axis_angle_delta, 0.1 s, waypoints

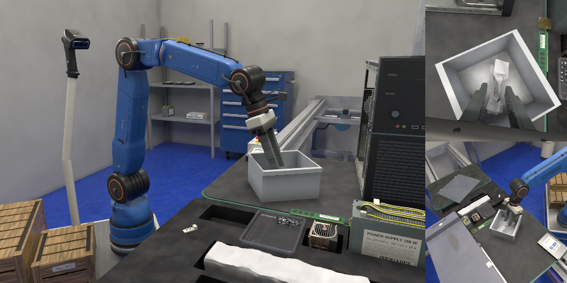R 679 -642 75, 26 -26 -93, -73 -69 -1, 38. Camera 191 -1426 404, 32 91 -27, 94 -34 -1

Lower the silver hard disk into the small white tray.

position: -0.2 1.7 6.7; rotation: 0.82 0.58 0.03 0.1
